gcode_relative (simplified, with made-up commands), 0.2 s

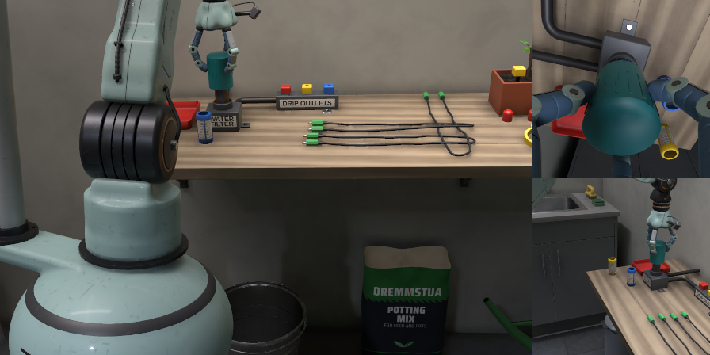R 521 166 155, 0 1 -100, -100 -6 0, 51, tips 0 -33 146, 29 17 146, -29 17 146. Camera -715 -557 582, 80 40 -45, 43 -90 -4

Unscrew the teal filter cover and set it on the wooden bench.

G91 G1 X0.6 Y-0.5 Z29.5 A0.0 B0.0 C0.0 S36.2
